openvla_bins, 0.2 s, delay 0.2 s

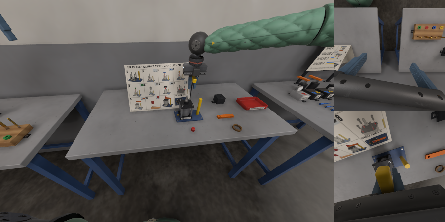R 140 -138 624, 0 76 65, 100 -3 3, 17. L -598 -262 389, 0 76 65, -99 -7 8, 110. Base. Camera 502, 0 -76 -65

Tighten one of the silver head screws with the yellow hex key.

128 128 128 128 63 73 2 128 128 128 128 128 128 255 128 128 128
